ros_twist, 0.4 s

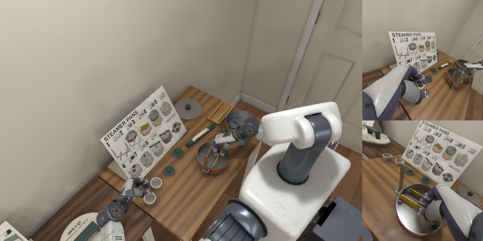R 413 -186 75, -8 28 -96, 90 43 5, 0, tips 16 39 125, 22 53 126, 5 52 124, -13 49 122, -27 49 109. L 460 202 202, -26 -72 -65, -94 34 0, 16, tips 15 -31 124, 21 -62 125, 4 -62 125, -12 -63 122, -28 -65 110. Base. Camera -30 459 1233, 48 -44 -76, -70 -71 -3

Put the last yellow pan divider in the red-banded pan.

right_twist: {linear: {x: 0.000, y: 0.000, z: -0.043}, angular: {x: 0.00, y: 0.00, z: 0.00}}
right_gripper: {position: 0.000}
right_thumb: {thumb_x: 0.000, thumb_y: 0.000, thumb_z: 0.000}
right_index: {index_x: 0.000, index_y: 0.000, index_z: 0.000}
right_middle: {middle_x: 0.000, middle_y: 0.000, middle_z: 0.000}
right_ring: {ring_x: 0.000, ring_y: 0.000, ring_z: 0.000}
right_little: {little_x: 0.000, little_y: 0.000, little_z: 0.000}
left_twist: {linear: {x: 0.000, y: 0.000, z: 0.000}, angular: {x: 0.00, y: 0.00, z: 0.00}}
left_gripper: {position: 0.016}
left_thumb: {thumb_x: 0.000, thumb_y: 0.000, thumb_z: 0.000}
left_index: {index_x: 0.000, index_y: 0.000, index_z: 0.000}
left_middle: {middle_x: 0.000, middle_y: 0.000, middle_z: 0.000}
left_ring: {ring_x: 0.000, ring_y: 0.000, ring_z: 0.000}
left_little: {little_x: 0.000, little_y: 0.000, little_z: 0.000}
cmd_vel: {linear: {x: 0.000, y: 0.000}, angular: {z: 0.000}}
